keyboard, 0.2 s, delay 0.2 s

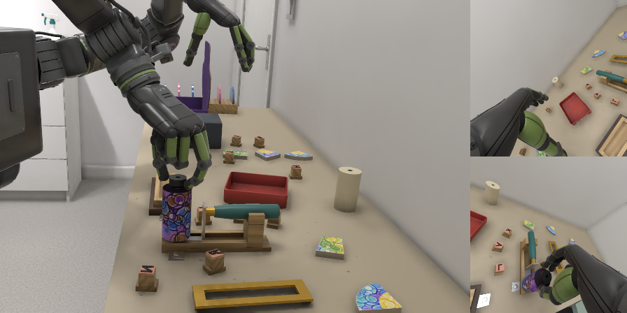R -71 238 644, 1 100 0, 89 0 -45, 34, tips 15 22 125, 24 71 125, 7 71 125, -10 41 66, -22 39 60. L -30 96 915, 0 100 0, -98 0 19, 96, tips 15 12 123, 21 -106 124, 4 -106 125, -13 -107 122, -28 -104 102. Base. Camera 358, 2 30 95, 100 -6 0

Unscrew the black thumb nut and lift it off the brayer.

R> f1 e24
